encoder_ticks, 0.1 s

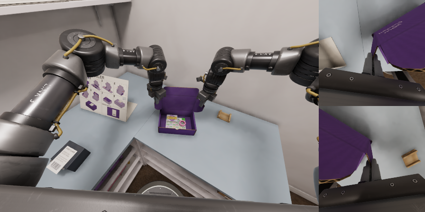R joints 106 26 -116 92 -69 10 -66, 581 -230 187, 7 0 -100, 66 -75 5, 2. L joints 103 1 -112 76 -71 14 -60, 589 44 189, 7 0 -100, -71 -70 -5, 2. Torso joints 767. Base. Head 3 48. Camera 128 4 662, 67 3 -74, 5 -100 0
3253,2348,733,3097,1258,2158,1292,2,3224,2061,770,2907,1245,2213,1363,2,767,0,0,2048,2082,2595

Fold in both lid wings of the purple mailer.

3245,2352,754,3124,1248,2133,1423,0,3223,2061,776,2929,1248,2197,1494,0,767,0,0,2048,2082,2594
